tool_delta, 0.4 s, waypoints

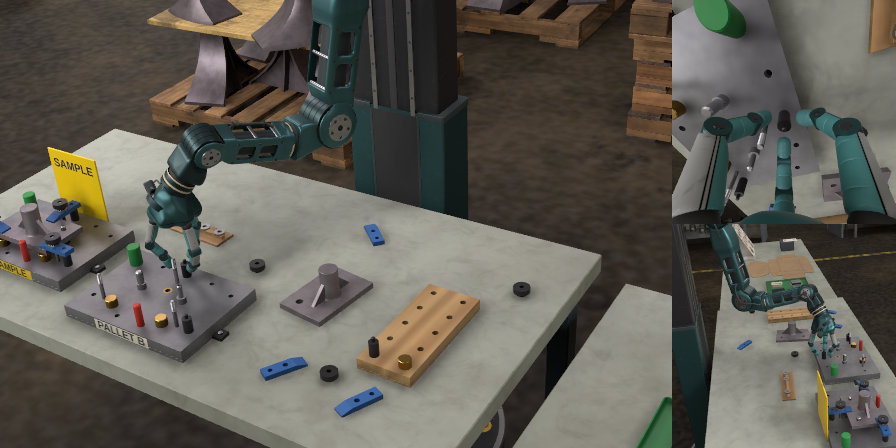R -369 1016 1577, 0 100 0, 99 0 12, 35, tips 0 -25 152, 22 13 153, -22 13 153. Base. Camera 1080, -4 52 85, 100 8 0

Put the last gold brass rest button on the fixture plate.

R470530447499500500501t500500500i500500500m500500500
